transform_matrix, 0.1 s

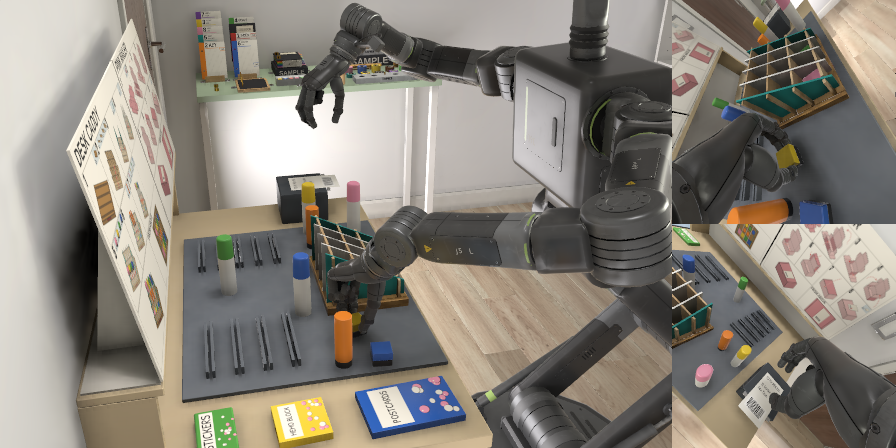R 453 -303 240, -1 0 -100, 96 26 -1, 40, tips 15 19 124, 24 74 126, 6 74 125, -10 40 66, -22 39 60. L 491 188 43, 17 6 -98, -32 95 0, 28, tips 15 -25 124, 23 -67 126, 6 -67 125, -10 -41 57, -21 -41 52. Base. Camera 693 1106 676, -17 -88 -44, -98 19 -2
right matrix: -0.263 0.965 -0.005 0.453 0.965 0.263 0.000 -0.303 0.001 -0.005 -1.000 0.240; gripper: 0.040; thumb: 0.015 0.019 0.124; index: 0.024 0.074 0.126; middle: 0.006 0.074 0.125; ring: -0.010 0.040 0.066; little: -0.022 0.039 0.060
left matrix: -0.931 -0.323 0.168 0.491 -0.317 0.946 0.058 0.188 -0.178 0.001 -0.984 0.043; gripper: 0.028; thumb: 0.015 -0.025 0.124; index: 0.023 -0.067 0.126; middle: 0.006 -0.067 0.125; ring: -0.010 -0.041 0.057; little: -0.021 -0.041 0.052
base: 0.000 0.000 0.000

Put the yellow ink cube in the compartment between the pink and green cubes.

right matrix: -0.263 0.965 -0.005 0.453 0.965 0.263 0.000 -0.303 0.002 -0.005 -1.000 0.240; gripper: 0.041; thumb: 0.015 0.019 0.125; index: 0.024 0.074 0.125; ring: -0.010 0.040 0.065; little: -0.021 0.039 0.060
left matrix: -0.931 -0.323 0.168 0.491 -0.318 0.946 0.058 0.187 -0.177 0.001 -0.984 0.073; gripper: 0.013; thumb: 0.017 -0.047 0.118; index: 0.022 -0.055 0.122; middle: 0.006 -0.057 0.121; little: -0.021 -0.042 0.051
